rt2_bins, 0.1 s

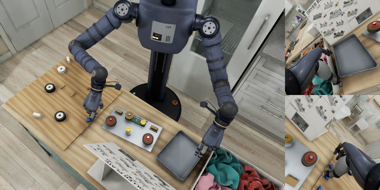R 560 -235 105, 0 0 -100, 99 -14 0, 41, tips 16 4 124, 16 76 108, 6 44 75, -10 40 66, -21 39 60. L 599 310 119, 0 0 -100, -94 33 0, 96, tips 15 12 123, 24 -105 124, 6 -106 125, -10 -40 66, -21 -39 60. Base. Camera 1061 75 1075, -57 -9 -82, -23 97 5

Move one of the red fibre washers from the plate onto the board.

0 127 137 128 128 128 141 174 128 131 124 128 128 128 128 128 128 128 128 128 128 128 128 128 128 128 128 128 128 0 128 128 128 128 128 128 128 128 128 128 128 128 128 128 128 128 128 128
